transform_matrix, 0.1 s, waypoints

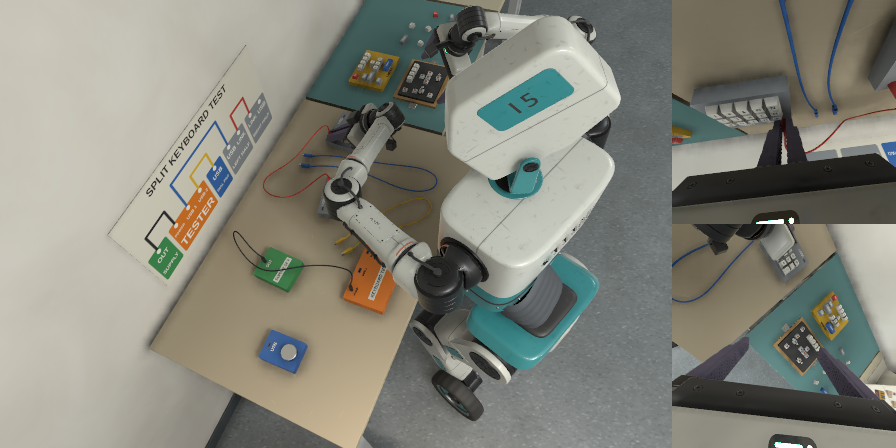R 486 -261 981, 41 -2 -91, 81 -45 37, 128. L 655 0 845, 73 24 -64, -32 95 0, 8. Base. Camera -163 544 2017, 43 -25 -87, -69 -71 -14
right matrix: 0.420 0.811 0.408 0.486 0.892 -0.452 -0.019 -0.261 0.169 0.372 -0.913 0.981; gripper: 0.128
left matrix: -0.603 -0.318 0.732 0.655 -0.203 0.948 0.244 0.000 -0.771 -0.001 -0.637 0.845; gripper: 0.008
base: 0.000 0.000 0.000

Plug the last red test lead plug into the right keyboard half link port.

right matrix: 0.420 0.810 0.408 0.488 0.890 -0.457 -0.009 -0.261 0.179 0.367 -0.913 0.980
left matrix: -0.634 -0.318 0.705 0.654 -0.209 0.948 0.239 0.001 -0.744 0.004 -0.668 0.827; gripper: 0.000
base: 0.001 0.000 0.000
